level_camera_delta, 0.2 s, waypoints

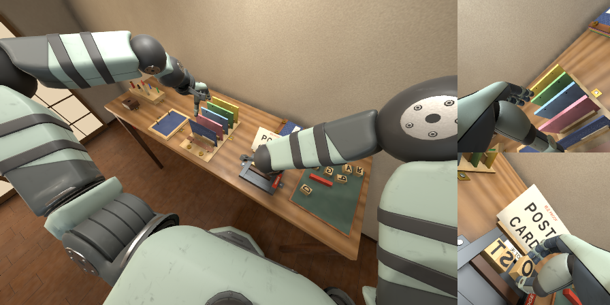R 158 530 284, 0 100 0, 54 0 84, 30, tips 13 18 104, 20 60 105, 5 60 105, -9 36 47. L -99 387 459, 0 100 0, -37 0 -93, 81, tips 13 10 103, 18 -89 104, 3 -89 105, -11 -90 102. Base. Camera 592, 0 84 54, 100 0 0

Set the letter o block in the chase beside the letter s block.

R500515500500502500486t501511497i499494499m500496498r500500500 L500500500500500500500 B500500500
